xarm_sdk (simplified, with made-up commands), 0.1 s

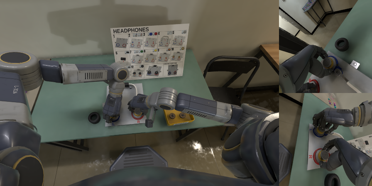R 341 -22 844, 0 -1 -100, 49 87 -1, 44, tips 16 18 124, 24 76 125, 6 77 125, -10 43 56, -22 41 51. L 342 111 847, 0 0 -100, 90 -43 0, 46, tips 15 -16 124, 24 -77 125, 6 -77 125, -10 -43 56, -22 -41 51. Base. Head -5 60. Camera 99 -7 1456, 50 -4 -87, -9 -100 0
right.set_servo_cartesian([341.1, -21.5, 844.2, -179.5, 0.2, 150.4])
right.set_gripper_position(386)
right.move_thumb(16.0, 17.7, 124.0)
right.move_index(24.2, 75.9, 125.2)
right.move_middle(6.5, 76.6, 124.8)
right.move_ring(-10.3, 42.7, 55.8)
right.move_little(-22.1, 41.5, 51.1)
left.set_servo_cartesian([341.6, 111.5, 846.9, 179.9, 0.0, 64.7])
left.set_gripper_position(403)
left.move_thumb(15.0, -16.5, 124.3)
left.move_index(23.9, -77.0, 125.2)
left.move_middle(6.2, -77.0, 125.5)
left.move_ring(-10.2, -42.5, 56.4)
left.move_little(-22.2, -41.4, 50.9)
base.move(0.0, 0.0, 0.0)
head.move(-5.1, 59.9)

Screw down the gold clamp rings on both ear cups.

right.set_servo_cartesian([342.5, -20.8, 847.6, -180.0, 0.0, 172.4])
right.set_gripper_position(392)
right.move_thumb(16.0, 17.4, 124.0)
right.move_index(24.2, 77.0, 125.2)
right.move_middle(6.4, 76.1, 124.7)
right.move_ring(-10.3, 42.0, 57.6)
right.move_little(-21.3, 40.8, 51.8)
left.set_servo_cartesian([341.9, 112.2, 849.4, 179.9, 0.0, 86.2])
left.set_gripper_position(408)
left.move_thumb(15.3, -16.4, 124.3)
left.move_index(23.9, -77.3, 125.2)
left.move_middle(6.2, -77.2, 125.4)
left.move_ring(-10.3, -40.8, 61.9)
left.move_little(-22.2, -40.4, 54.9)
head.move(-5.1, 59.8)
